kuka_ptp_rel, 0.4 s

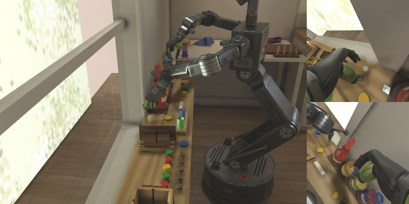R joints 104 -9 -87 81 -103 68 -129, 418 233 301, -1 0 -100, 71 71 -1, 16, tips 16 29 125, 23 60 126, 6 59 126, -10 42 57, -22 42 52. L joints 87 84 -110 106 43 -70 112, 423 531 86, 12 -5 -99, -33 -94 0, 47, tips 15 -16 125, 24 -77 126, 6 -78 125, -10 -41 66, -21 -39 60. Torso joints 386. Base. Camera -291 1777 825, 44 -79 -44, -88 -47 -4

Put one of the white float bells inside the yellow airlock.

R: PTP_REL {A1 2.55, A2 -7.44, A3 0.23, A4 -25.65, A5 9.95, A6 -1.92, A7 -19.65}
R: GRIP(1.1)
R: SET_thumb({thumb_x -0.1, thumb_y 1.9, thumb_z -1.0})
R: SET_index({index_x -0.6, index_y -1.6, index_z -0.9})
R: SET_little({little_x -0.2, little_y 0.5, little_z -1.7})
L: PTP_REL {A1 -1.50, A2 -2.75, A3 -1.02, A4 -2.99, A5 -0.06, A6 0.28, A7 4.79}
L: GRIP(46.3)
